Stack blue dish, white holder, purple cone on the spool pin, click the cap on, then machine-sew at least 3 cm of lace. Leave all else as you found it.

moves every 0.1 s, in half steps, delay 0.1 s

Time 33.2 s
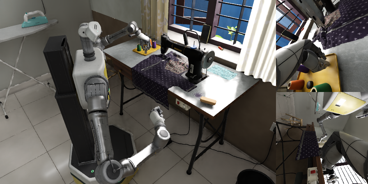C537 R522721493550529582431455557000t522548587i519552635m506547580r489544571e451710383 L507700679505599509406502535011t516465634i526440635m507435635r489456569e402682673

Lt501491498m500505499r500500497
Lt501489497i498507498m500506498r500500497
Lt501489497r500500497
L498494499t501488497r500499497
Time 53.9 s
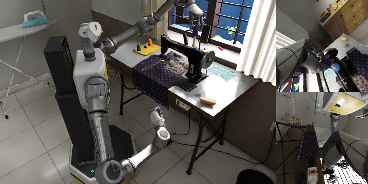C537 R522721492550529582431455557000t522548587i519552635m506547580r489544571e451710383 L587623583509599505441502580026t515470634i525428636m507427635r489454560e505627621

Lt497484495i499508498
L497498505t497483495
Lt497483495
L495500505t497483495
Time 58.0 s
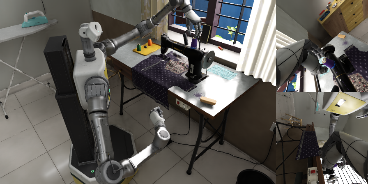C537 R522721492549529582431455557000t522548587i519552635m506547580r489544571e451710383 L581630588509599505439502579041t514478634i526420636m507420636r489456571e501635631

L417494572499490502500
L417504580499488502500
L421508583499488502500
L426512586497490503500e431516572
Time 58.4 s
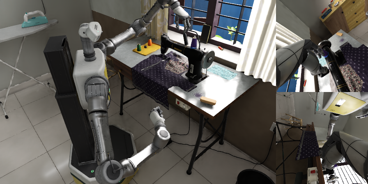C537 R522721493549529582431455557000t522548587i519552635m506547580r489544571e451710383 L566630602508600505433502574042t514478634i526420636m507420636r489457571e491639644

L429514589497490505500
L430512591499490504500
L431512589499488502500
L431512589499488502500
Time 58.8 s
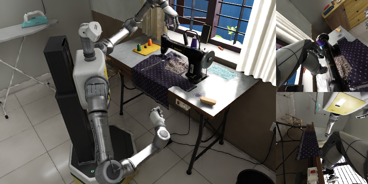C537 R522721493549529582431455557000t522548587i519552635m506547580r489544571e451710383 L551633620507600504428502569042t514478634i526420636m507420636r489457571e475642659

L429514589499490502500
L431514589499490502500
L433514588499490504500
L435518590499488504500
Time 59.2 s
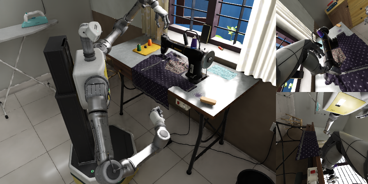C537 R522721493549529582431455557000t522548587i519552635m506547580r489544571e451710383 L534636642505600503422503562042t514478634i526420636m507420636r489457571e451645671

L437524589499488502500
L444532590500488502500
L451542588500488502500
L459552586499490502500
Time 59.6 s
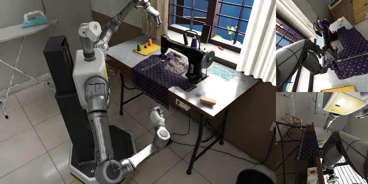C537 R522721493549529582431455557000t522548587i519552635m506547580r489544571e451710383 L522643661504600502416502554042t514478634i526420636m507420636r489457571e430645676

L465560585499490502500
L471566583500488502500
L474570580500488502500
L478572579500490502500
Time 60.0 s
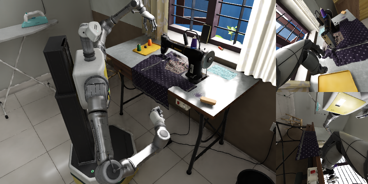C537 R522721493549529582431455557000t522548587i519552635m506547580r489544571e451710383 L515658679503600501412502547042t514478634i526420636m507420636r489457571e419649677

L480574579499490502500
L478574579499488502500
L478572577500488502500e486528501
L479570575500490502500
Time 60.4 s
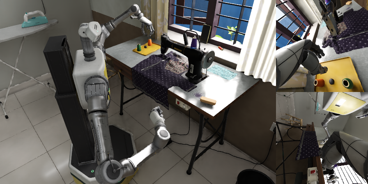C537 R522721493549529582431455557000t522548587i519552635m506547580r489544571e451710383 L511674697502600499408502540042t514478634i526420636m507420636r489457571e415657677

L481562566500492500500
L486548551502492500500
L491528531
L497508511502498501500
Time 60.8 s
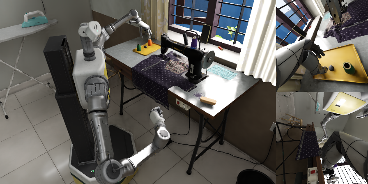C537 R522721493550529582431455557000t522548587i519552635m506547580r489544571e451710383 L507685709502600499406502535042t514478634i526420636m507420636r489457571e414662677

L500498500
hold
L498498499500500500500
hold
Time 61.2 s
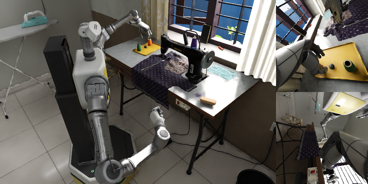C537 R522721493550529582431455557000t522548587i519552635m506547580r489544571e451710383 L508685709502600500406502535042t514478634i526420636m507420636r489457571e415661677

hold
L499496496
hold
L500504498
L499522496
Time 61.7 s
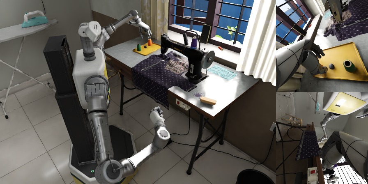C537 R522721493550529582431455557000t522548587i519552635m506547580r489544571e451710383 L508685709502600500406502535042t514478634i526420636m507420636r489457571e415662677

L499540496
L499556496
L500560498
L500558498
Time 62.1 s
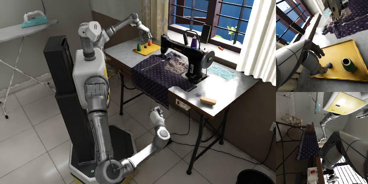C537 R522721493550529582431455557000t522548587i519552635m506547580r489544571e451710383 L508693709501600499406502535042t514478634i526420636m507420636r489457571e414666676

L500546498
L498534499
L498520499
hold
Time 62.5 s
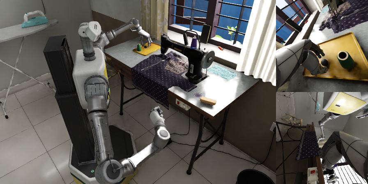C537 R522721493550529582431455557000t522548587i519552635m506547580r489544571e451710383 L508705709501600499406502535042t514478634i526420636m507420636r489457571e413672676

L499498496
Lt500498500i500502500m500502500
Lt501495500i500506500m500506500
Li500506500
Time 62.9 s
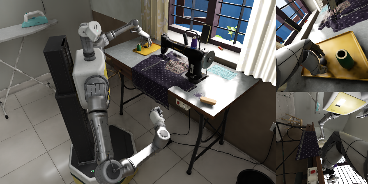C537 R522721493550529582431455557000t522548587i519552635m506547580r489544571e451710383 L508706708501600500406501535041t514478634i526421636m507420636r489457571e412673676

Lt501495500i500506500m500506500
Lt501496500i500506500m500506500
Lt501496500i500506500m500506500
Lt501496500i500506500m500506500
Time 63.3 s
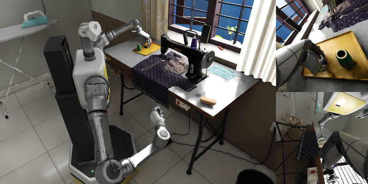C537 R522721493550529582431455557000t522548587i519552635m506547580r489544571e451710383 L508706708501600500406502535026t515472634i526430636m507429636r489457571e412673676

Lt501496500i500506499m500506499
Lt500501500i500507500m500501499
Lt501494498i499503499m500504498
Lt502478494i498509497m499510496r500499498
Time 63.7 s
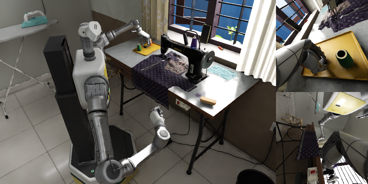C537 R522721493550529582431455557000t522548587i519552635m506547580r489544571e451710383 L508706708501600499406502535021t515472635i526436636m507433636r489457571e412673676

Lt503469489i497512495m499514494r500500497
Lt503472490r500500497
Lt503472490i497514495m499515494r500500497
Lt503472490i497515494r500500497
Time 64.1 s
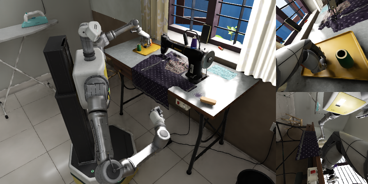C537 R522721493550529582431455557000t522548587i519552635m506547580r489544571e451710383 L508706708501600499406502535017t516467634i526435636m507433635r489457568e412673676

Lt503471489m499516493r500500497
Lt503470489i497516494r500499497
Lt503469488r500499497
Lt503469488r500499497
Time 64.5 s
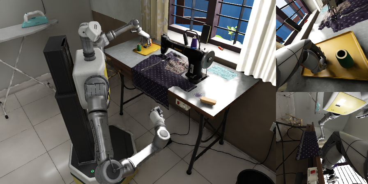C537 R522721493550529582431455557000t522548587i519552635m506547580r489544571e451710383 L508706708502600499406502535016t516468634i525436635m506434635r489456564e412673676

Lt503468487i497516493m500516492
L499496496t503467487i497517493m500517492r500499498
Lt503467486
L499496496t503466486i497518493r500498499
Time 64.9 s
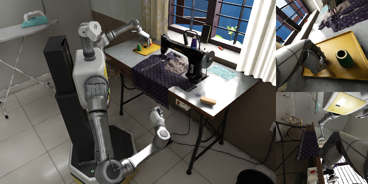C537 R522721493550529582431455557000t522548587i519552635m506547580r489544571e451710383 L508706708502600499406502535016t516468634i525436635m505434635r489455561e412673676

Lt503465485m500518492
L500498498t502465484i497518492m500518491
L500488498t502464484i497519492m501519491
L498462499t502464484i497520492
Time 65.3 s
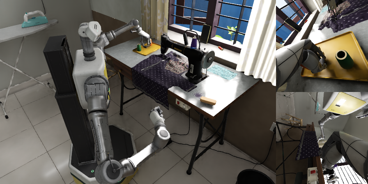C537 R522721493550529582431455557000t522548587i519552635m506547580r489544571e451710383 L508706708501600500406502535016t516467634i525436635m505434635r489453560e412673676

L498432499t502464484
L498406499t502463484i495519492e510446506
L500394490t502463484i495518492m497520490
L504392474500504500500t502463484
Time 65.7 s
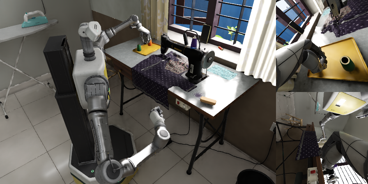C537 R522721493550529582431455557000t522548587i519552635m506547580r489544571e451710383 L508693708502600500406502535016t516467634i527436635m509434636r489453560e413666676

L509400454500508500500t502463484
L513408435500510500500t502463484
L516416424500512500500t503463484
L517420420498512500500t503463484
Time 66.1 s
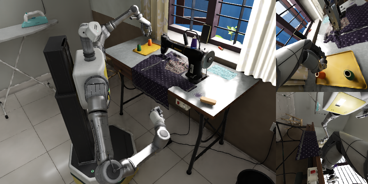C537 R522721493550529582431455557000t522548587i519552635m506547580r489544571e451710383 L511669697501600500408501540016t516467634i527437635m508434636r489453560e417653677

L518420422498512499500t503463484
L516418422500512498500t503463484
L515418420500514500500t503463484
L517420420498514500500t503463484
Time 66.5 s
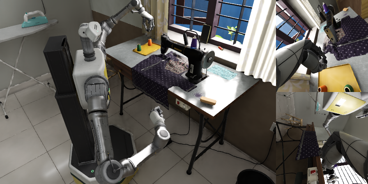C537 R522721493550529582431456557000t522548587i519552635m506547580r489544571e451710383 L515652681501600500413501549016t516467634i527437635m508434636r489453560e424646676

L521424419498512499500t503463484
L527430415498512499500t503463483
L534440411500514498500t503463483
L544450409500514498500t503463483
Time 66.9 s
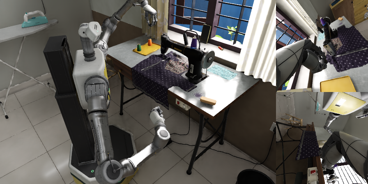C537 R522721493550529582431456557000t522548587i519552635m506547580r489544571e451710383 L520638665501600499417501556016t516467634i527437635m508434636r489453560e433643675

L551462407498514500500t503463484
L557474406498514500500t503463483
L560486407500514498500t503463483
L563494411500512498500t503463483
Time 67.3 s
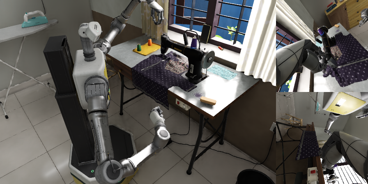C537 R522721493550529582431455557000t522548587i519552635m506547580r489544571e451710383 L533630643501600499424501565016t516467634i527437635m508434636r489453560e458641668

L565498410500512498500t503463483
L566498410500512498500t503463483
L566498410500512498500t503463483
L565498410500512498500t503463483
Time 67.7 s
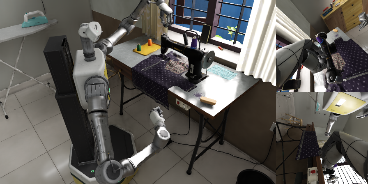C537 R522721493550529582431455557000t522548587i519552635m506547580r489544571e451710383 L546630626501600499430501571016t516467634i527437635m508434636r489453560e471641661

L565500412500512498500t503463484m497520489
L565500414500512498500t503463484
L567500414500510498500t503464484
L572498416500508498500t503464484m501519491
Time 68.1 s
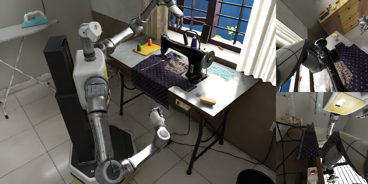C537 R522721493550529582431455557000t522548587i519552635m506547580r489544571e451710383 L563630605501600499437501578015t516467634i527437635m504435635r489453560e491638644

L578498421500506498500t503464484
L579498427t503463484
L571500437500502498500t503464483
L555498456t503464483
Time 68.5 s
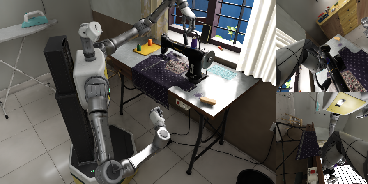C537 R522721492550529582431455557000t522548587i519552635m506547580r489544571e451710383 L578630590500600499440501580015t516467634i527437635m505434635r489453560e501634631

L537498473t503464484i495518492
Lt502464484
L502500501t502464484
Lt502464484
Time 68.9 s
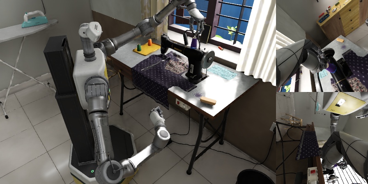C537 R522721492550529582431455557000t522548587i519552635m506547580r489544571e451710383 L587630582500600499441501581015t516467634i525436635m505434635r489453560e506630620

Lt502464484
Lt502464484
L497498503t502464484
Lt501464484
Lt501464484
Lt501464484
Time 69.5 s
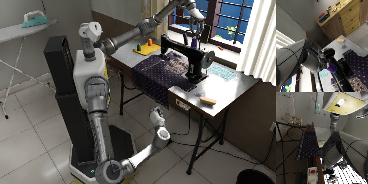C537 R522721492550529582431455557000t522548587i519552635m506547580r489544571e451710383 L588630583501600499441502581015t516467634i525436635m505434635r489453560e506630620

Lt501464484
Lt501464484
Lt500464484
L495500505t500464484
Lt500464484
Lt500464484
Lt500464484
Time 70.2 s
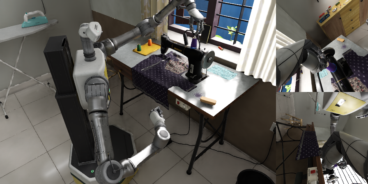C537 R522721492550529582431455557000t522548587i519552635m506547580r489544571e451710383 L587630583501600499441502581015t516467634i525436635m505434635r489453560e506631621

Lt499464484
Lt499464484
L499502502t499464484
L499506502t499464484
L499508502t499464484m501520490
L499508502t498464484
L496508501t498464484m500519490
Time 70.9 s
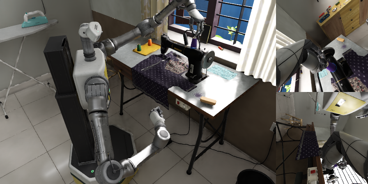C537 R522721492550529582431455557000t522548587i519552635m506547580r489544571e451710383 L588631583501600499441502581016t516467634i525436635m506434636r489453560e506632621

L496508501t498464484m498519491
L497508503t498464484
L498510500t498464484
L498506500t498464484m498519490
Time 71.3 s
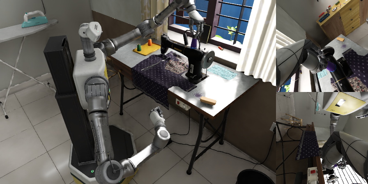C537 R522721492550529582431455557000t522548587i519552635m506547580r489544571e451710383 L588634583501600499441502581016t516467634i525436635m508434636r489453560e506634622

Lt498464484
Lt498464484
Lt498464484
Lt498464484
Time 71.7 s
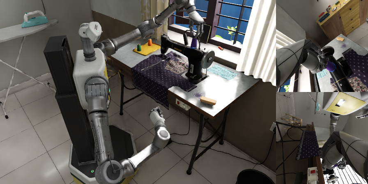C537 R522721492550529582431455557000t522548587i519552635m506547580r489544571e451710383 L588634583501600499441502581016t516467634i525436635m507434636r489453560e506634622

L497502503t498464484
L497508503t498464484
L496510501t497464484e498504507
L498512500t497464484
L499516502t497464484
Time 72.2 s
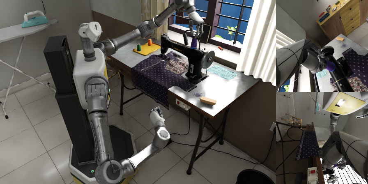C537 R522721492550529582431455557000t522548587i519552635m506547580r489544571e451710383 L587635583501600499441502581016t516467634i525436635m507434635r489453560e505635623

L499520502t497464484
L499522504t497464484
L499526504t504463483
L499530504t504463484
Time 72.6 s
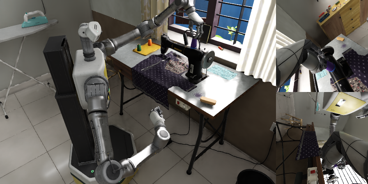C537 R522721492550529582431455557000t522548587i519552635m506547580r489544571e451710383 L587635583502600498441503581016t516468633i525437635m507434635r489453560e505635624

L501534504t504463484
L501536504t504463484
Lt504463484
R500500502 L501500504500500502500t504463484
